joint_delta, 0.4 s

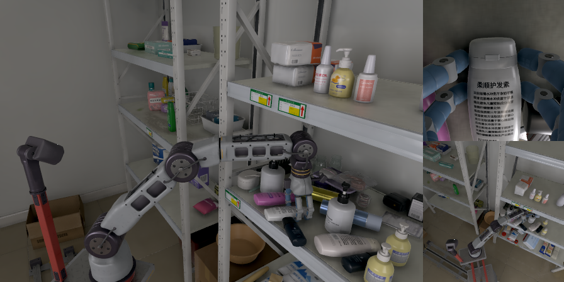R joints 76 39 48 2 90 80, 489 -664 21, 5 -5 -100, -92 -40 -2, 43, tips 18 -29 146, 18 30 147, -18 32 147, -18 -32 147. Torso joints 222. Base. Camera -398 -612 627, 89 26 -38, 28 -96 0

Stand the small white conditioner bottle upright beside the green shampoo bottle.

R500500500500500500479t500518494i500472490m500468489r500531489 B500500500
